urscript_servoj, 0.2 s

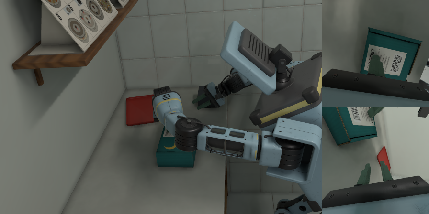R joints 121 57 -90 136 31 -68 -13, 544 -170 953, 83 23 -50, 49 13 87, 29. L joints 129 12 -93 67 101 -78 -21, 620 6 911, 7 -23 -97, -97 -25 -1, 0. Torso joints 332. Base. Camera -53 1353 1862, 40 -78 -48, -91 -40 -11
servoj([2.1064, 0.9907, -1.5690, 2.3731, 0.5494, -1.1791, -0.2307]) # right
rq_move(189) # right
servoj([2.2475, 0.2028, -1.6150, 1.1671, 1.7629, -1.3645, -0.3641]) # left
rq_move(255) # left
set_torso([0.332])
set_base([0.000, 0.000, 0.0000])

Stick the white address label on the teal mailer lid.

servoj([2.1040, 0.9878, -1.5700, 2.3679, 0.5473, -1.1776, -0.2309]) # right
servoj([2.2413, 0.2026, -1.6193, 1.1642, 1.7612, -1.3640, -0.3673]) # left
set_base([0.000, 0.000, 0.0001])
